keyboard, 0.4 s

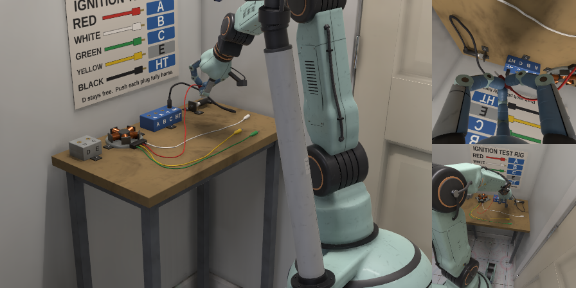R -38 554 1690, -39 79 47, -82 -7 -57, 5, tips 0 -8 129, 11 5 134, -12 4 133. Base. Camera 1480, 0 40 92, 100 -1 0

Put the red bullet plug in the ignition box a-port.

> a48 r3 s6 k17 q3 j11 x5 index 0 1 -1
